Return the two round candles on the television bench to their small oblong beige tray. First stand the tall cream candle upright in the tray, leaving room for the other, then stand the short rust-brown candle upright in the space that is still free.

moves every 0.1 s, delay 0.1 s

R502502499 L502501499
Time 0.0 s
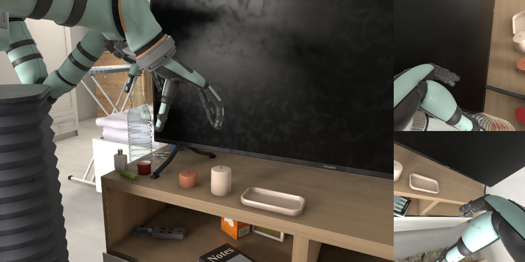C515 R499535383500600500595500530081t513490603i518589604m503590605e430481321 L462536498500600500405500470081t513510603i518411604m503411605e387539499

R505503509500498500500 L502501497
R509503525500496500500 L503501495e494502504
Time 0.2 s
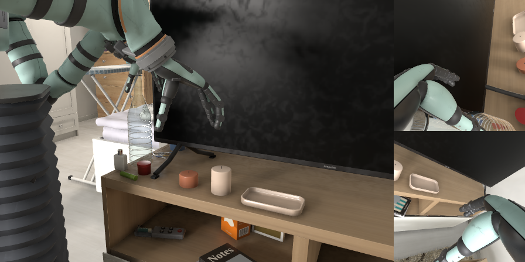C515 R499536383500600500595500530081t513490603i518589604m503590605e430481321 L463536497500600500405500470081t513510603i518411604m503411605e387539499

R513504538500494500500 L504501494e495502507
R516505547500492500500 L504501493e496502506
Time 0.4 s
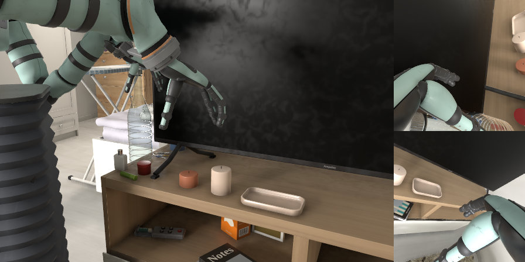C515 R502536393500600500594500535081t513490603i518589604m503590605e436488327 L463536496500600500405500470081t513510603i518411604m503411605e388538500

R517506551500491500500 L504502491e496502505
R516506552500490500500 L504502491e496502504
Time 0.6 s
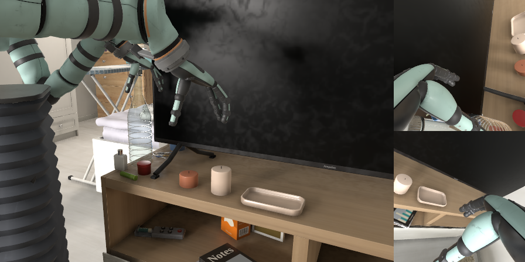C515 R505537404500600499591500542081t513490603i518589604m503590605e443494334 L464536494500600500405500470081t513510603i518411604m503411605e389538501

R516505551501490500500 L504501492e496501505
R516505551501490500500 L504501493e496501506
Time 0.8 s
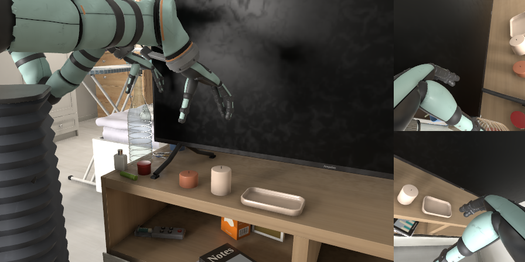C515 R508538413500600499588500547081t513490603i518589604m503590605e446497338 L464536493500600500405500470081t513510603i518411604m503411605e389538501

R516507552500490500500 L503501493e496501506
R516508552500491500500 L503501494e495502506
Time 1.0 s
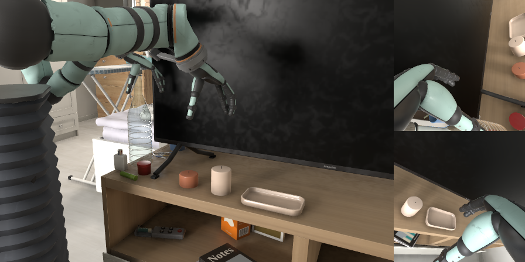C515 R512539428500600499584501555081t513490603i518589604m503590605e455502352 L464536491500600500405500470081t513510603i518411604m503411605e390538502

R516509551501492500500 Le494502506
R516510550501492499500
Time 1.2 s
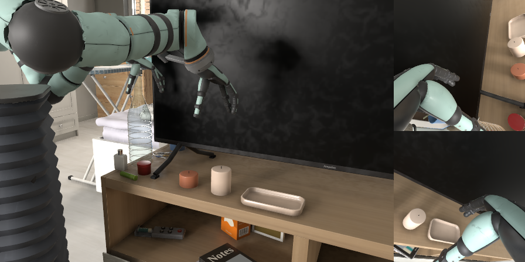C515 R515541439499600500580501560081t513490603i518589604m503590605e459503362 L465536491500600500405500470081t513510603i518411604m503411605e391537503

R514512543501494499500
R510514532
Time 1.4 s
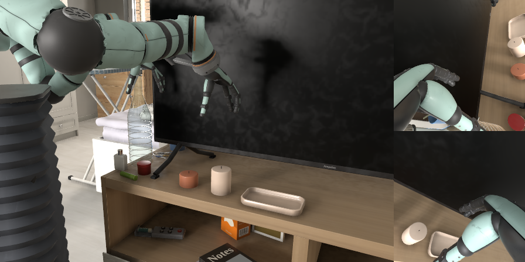C515 R518543450500600500577501564081t513490603i518589604m503590605e462504371 L465536491500600500405500470081t513510603i518411604m503411605e391537503

R507511518500499500500
R504507506500499500500 L502501498
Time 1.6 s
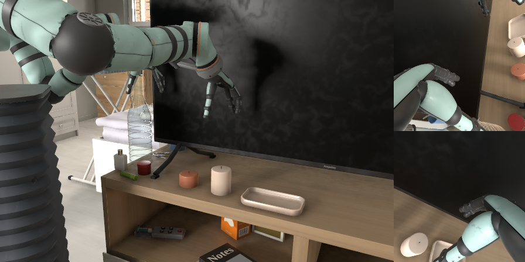C515 R519545454499600499576501565081t513490603i518589604m503590605e463505376 L465536491500600500405500470081t513510603i518411604m503411605e391537503

hold
hold
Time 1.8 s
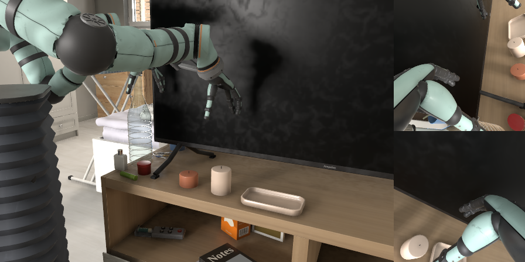C515 R519546455500600500576500565081t513490603i518589604m503590605e463505377 L465536490500600500405500470081t513510603i518411604m503411605e391537503

hold
hold
hold
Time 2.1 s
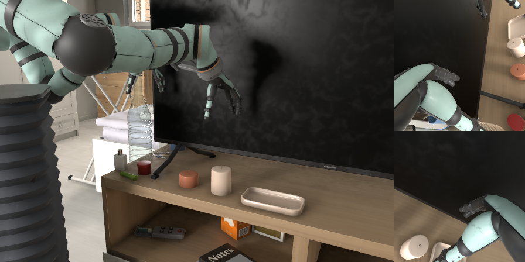C515 R519546454500600500576500565081t513490603i518589604m503590605e463505377 L465536490500600500405500470081t513510603i518411604m503411605e391537503

R504503499 L503502499
L503503499
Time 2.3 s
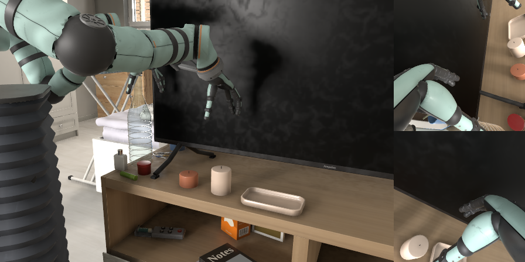C515 R519546454500600500576500565081t513490603i518589604m503590605e463505377 L465536490500600500405500470081t513510603i518411604m503411605e391537503

R503503499
hold
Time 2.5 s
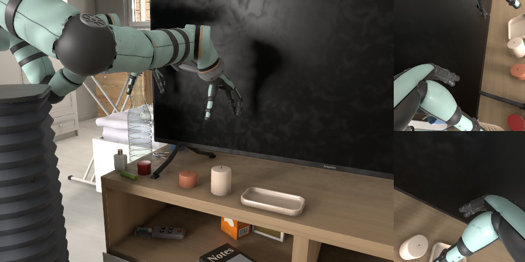C515 R519546454500600500576500565081t513490603i518589604m503590605e463505377 L465536490500600500405500470081t513510603i518411604m503411605e391537504

L502501499
hold
R502504500 L502504499e494505508
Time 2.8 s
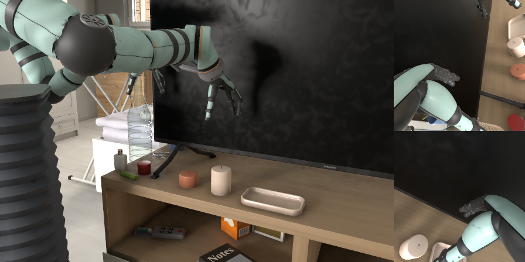C515 R519546454500600500576500565081t513490603i518589604m503590605e463505377 L465536490500600500405500470081t513510603i518411604m503411605e391537504

R502511500e500512501 L502510499e497510518
R503520500e502521500 L502518500500500501500e500517523
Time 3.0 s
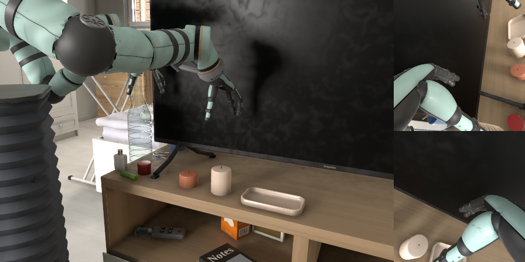C515 R519547454500600500576500565081t513490603i518589604m503590605e463506377 L465537490500600500405500470081t513510603i518411604m503411605e391537505

R503526500e503527499 L503525500e501522525
R502530500500500501500e503530499 L503529500e500523527
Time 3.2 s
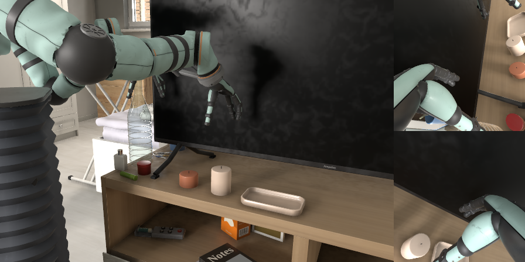C515 R519552454500600500576500565081t513490603i518589604m503590605e464513377 L465542490500600500405500470081t513510603i518411604m503411605e394543512

R502527500e503528499 L502526499e500523523
R502522499e504526498 L501522499e500523517
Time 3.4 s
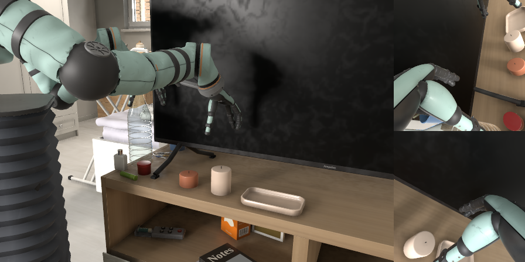C515 R519557454499600500576501565081t513490603i518589604m503590605e464517376 L465547490500600500405500470081t513510603i518411604m503411605e394545515

R502522499e504526498 L501521499e501523516
R501522500e505526499 L501520499e502523514
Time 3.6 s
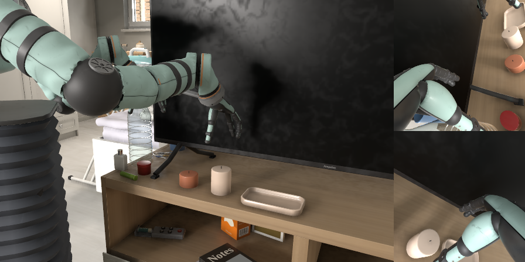C515 R520562454499600500576501565081t513490603i518589604m503590605e465523376 L465552490500600500405500470081t513510603i518411604m503411605e396549518

R502522500e505526499 L502521499e502523516
R502521499e506525499 L502521499e502523514
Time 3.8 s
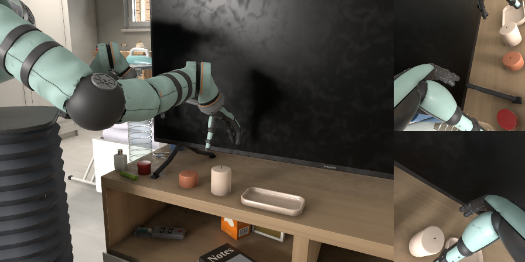C515 R519567454499600500576501565081t513490603i518589604m503590605e466528375 L465556490500600500405500470081t513510603i518411604m503411605e398554521

R502519500e507524498 L502519500e501525508
R501516500e508524498 L501516499e499529499
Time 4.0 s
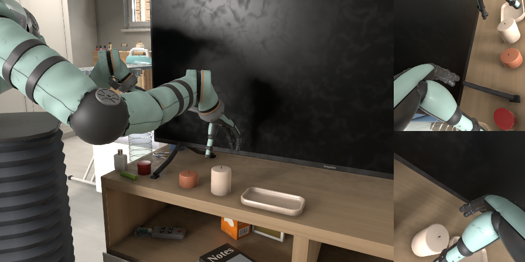C515 R519572454499600500576501565081t513490603i518589604m503590605e467534374 L465561490500600500405500470081t513510603i518411604m503411605e400559523

R501510499500500500500e508521498 L501510499e499529491
R502503499500500499500e506510499 Le497517493
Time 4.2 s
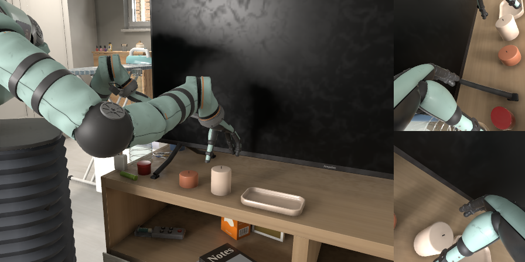C515 R519575454499600500576501565081t513490603i518589604m503590605e468539374 L465564490500600500405500470081t513510603i518411604m503411605e401565522

R502500499 L501500499
hold
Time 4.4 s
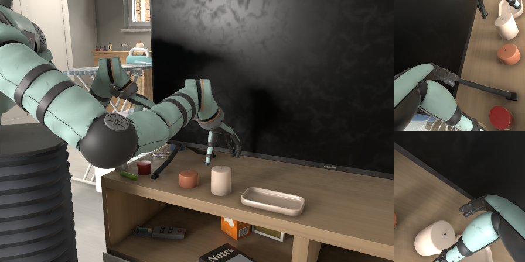C515 R520575454500600500576500565081t513490603i518589604m503590605e470542373 L466565490500600500405500470081t513510603i518411604m503411605e403569519

R500503500
L502503499500500500500
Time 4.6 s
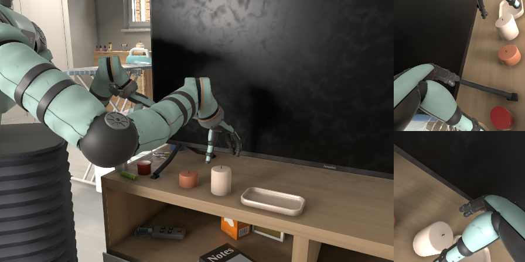C515 R520575454501600500576500565081t513490603i518589604m503590605e470542373 L465564490500600500405500470081t513510603i518411604m503411605e403569519

R502505500t500502501i500498501m500497500
R502512499t500508501i500492501m500492500
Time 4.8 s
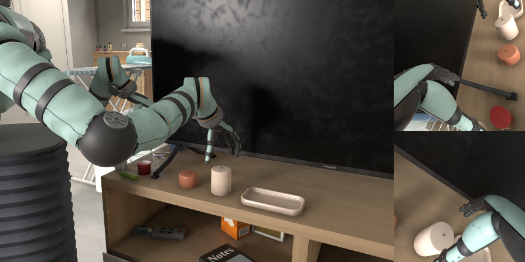C515 R519575454500600500576500565081t513490603i518589604m503590605e470542373 L465565490500600500405500470081t513510603i518411604m503411605e403569519

R501520499t500511501i500489501m500488500
R500524499t500513500i500488500m500488500
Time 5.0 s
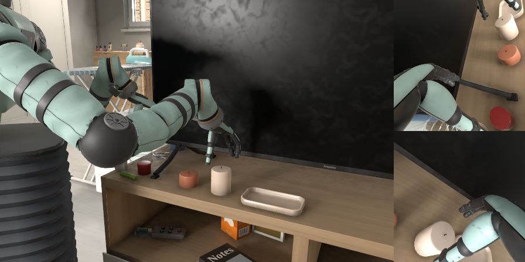C515 R520578454500600500576500565076t513495604i518583606m503584605e469543373 L465565490500600500405500470081t513510603i518411604m503411605e403568519

R501525499t500512500i500489500m500488500
R501521500t500512500i500489500m500488500
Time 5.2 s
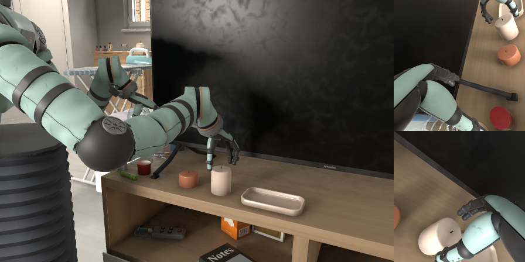C515 R519581454500600500576500565064t513501605i518577606m503578605e468544373 L465565490500600500405500470081t513510603i518411604m503411605e403568519

R501516500t500514500i500489500m500488500
R501509499t500501500i500499500m500491500
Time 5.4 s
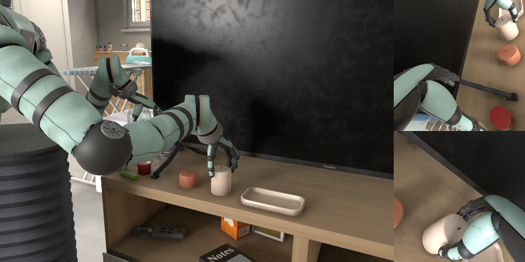C515 R519586454500600500576500565049t513508605i518570606m503570605e467546374 L465565490500600500405500470081t513510603i518411604m503411605e403568519

Rt501511499i500495499m500498499
Rt501522497i499489499m500495499
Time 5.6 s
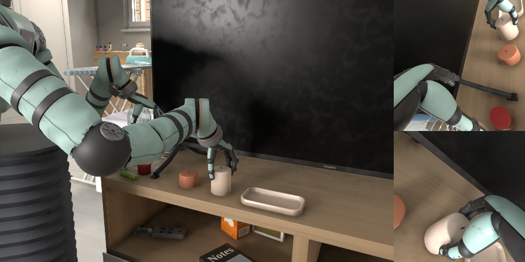C515 R519587454501600500576500565049t513508605i518570606m503569606e467546374 L465565490500600500405500470081t513510603i518411604m503411605e403568520

Rt502530494i499483498m501492498
R502504499
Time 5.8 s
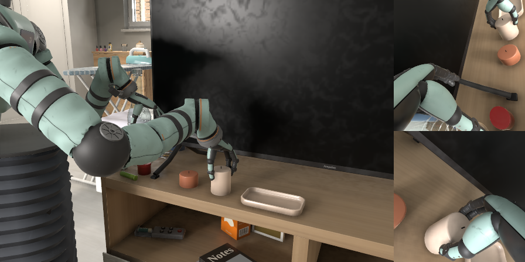C515 R519587454500600500576500565047t513509605i518569605m503569605e467546374 L465565490500600500405500470081t513510603i518411604m503411605e403568520

Rt502529493i499482497m501490498
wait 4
R504489498
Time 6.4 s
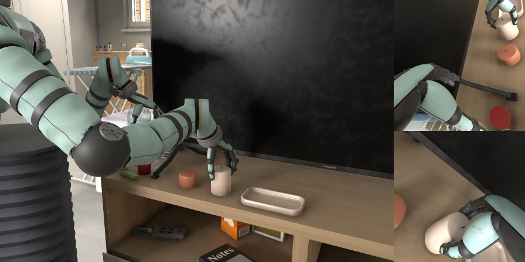C515 R519587454500600500576500565047t513510604i518569605m503569605e467546374 L465565490500600500405500470081t513510603i518411604m503411605e403568520

R509475495
R521475488
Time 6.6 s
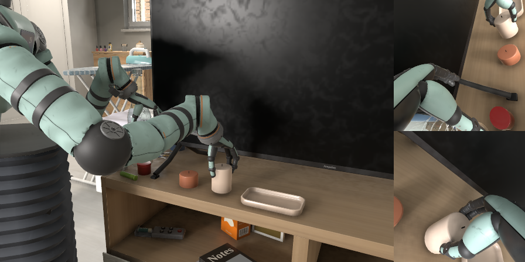C515 R521582453500600500576500565047t513510604i518569605m503569605e468544373 L465565490500600500405500470081t513510603i518411604m503411605e403569519

R534482481
R542491477
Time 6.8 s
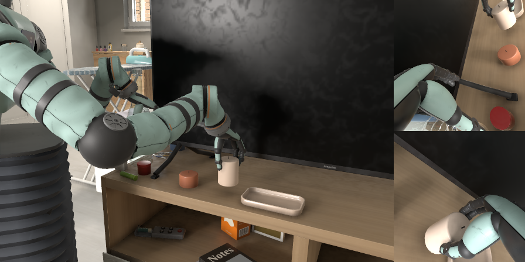C515 R525578451500600500576500565047t513510604i518569605m503569605e469542372 L465565490500600500405500470081t513510603i518411604m503411605e403569519

R545499475
R536507480
